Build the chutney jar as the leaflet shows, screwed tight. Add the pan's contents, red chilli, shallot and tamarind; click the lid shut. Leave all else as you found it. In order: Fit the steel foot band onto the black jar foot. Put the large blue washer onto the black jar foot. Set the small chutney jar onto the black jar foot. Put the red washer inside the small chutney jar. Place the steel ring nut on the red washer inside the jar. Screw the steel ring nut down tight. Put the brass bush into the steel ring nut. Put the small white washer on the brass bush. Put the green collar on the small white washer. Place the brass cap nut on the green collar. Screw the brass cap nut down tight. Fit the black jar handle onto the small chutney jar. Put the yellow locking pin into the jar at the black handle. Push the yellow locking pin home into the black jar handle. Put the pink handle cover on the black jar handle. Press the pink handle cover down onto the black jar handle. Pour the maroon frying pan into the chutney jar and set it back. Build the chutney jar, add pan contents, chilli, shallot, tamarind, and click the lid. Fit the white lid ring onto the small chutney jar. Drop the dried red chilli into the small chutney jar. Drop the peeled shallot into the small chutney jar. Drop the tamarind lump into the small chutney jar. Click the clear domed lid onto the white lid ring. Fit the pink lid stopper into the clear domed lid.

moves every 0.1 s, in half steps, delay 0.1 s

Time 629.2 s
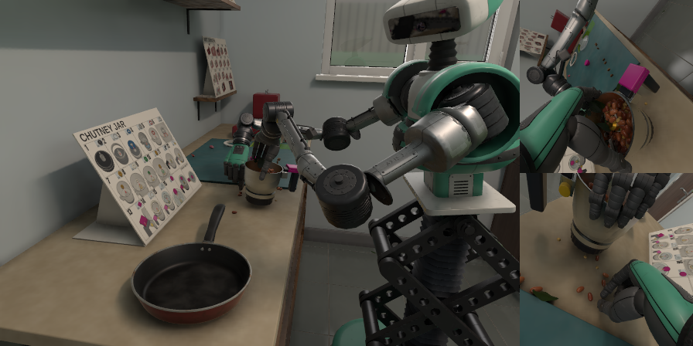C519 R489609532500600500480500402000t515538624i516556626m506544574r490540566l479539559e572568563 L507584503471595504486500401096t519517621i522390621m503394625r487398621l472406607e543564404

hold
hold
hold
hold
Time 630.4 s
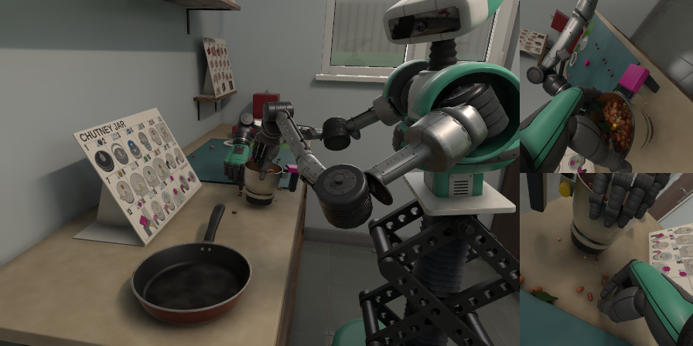C519 R489609532500600500480500402000t515538624i516556626m506544574r490540566l479539559e572568563 L507584503471595504486500401096t519517621i522391621m503394625r487399621l472406607e543564404

hold
hold
hold
hold
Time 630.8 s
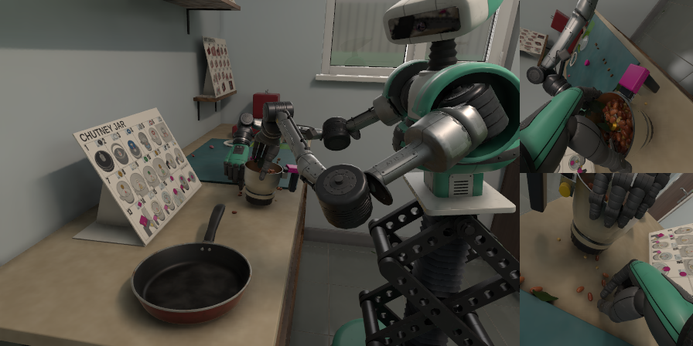C519 R489609532500600500480500402000t515538624i516556626m506544574r490540566l479539559e572568563 L507584503471595504486500401096t519517621i522391621m503394625r487399621l472406607e543564404

hold
hold
hold
hold
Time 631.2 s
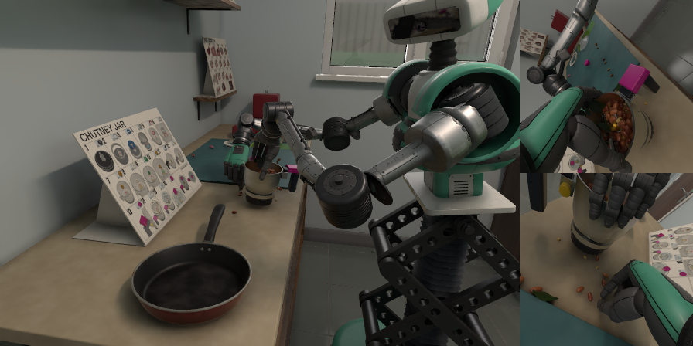C519 R489609532500600500480500402000t515538624i516556626m506544574r490540566l479539559e572568563 L507584503471595504486500401096t519517621i522391621m503394625r487399621l472406607e543564404

hold
hold
hold
hold
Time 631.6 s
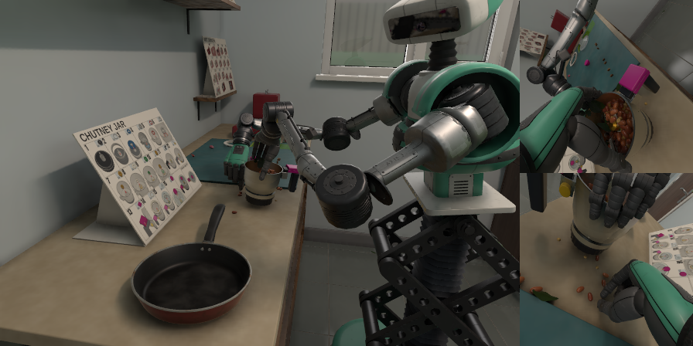C519 R489609532500600500480500402000t515538624i516556626m506544574r490540566l479539559e572568563 L507584503471595504486500401096t519517621i522391621m503394625r487399621l472406607e543564404

hold
hold
hold
hold
